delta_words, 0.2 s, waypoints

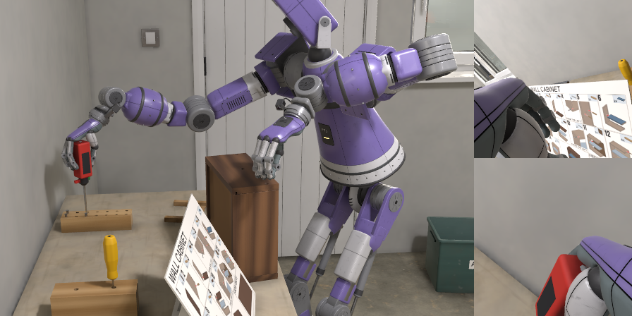R -461 579 1827, 6 97 -25, -93 -3 -35, 33, tips -3 21 121, 21 65 124, 4 74 126, -16 67 122. L 65 468 1408, -17 96 -20, 62 26 74, 30, tips 15 -24 124, 21 -69 125, 4 -69 125, -13 -69 122. Base. Camera 791, 0 29 96, 100 1 0

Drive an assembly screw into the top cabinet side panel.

R down 5 tipaway 0 close 15t515548481i499475489m500482494r503495499 L right 1 up 1 open 1t500500500m500500501 B500500500
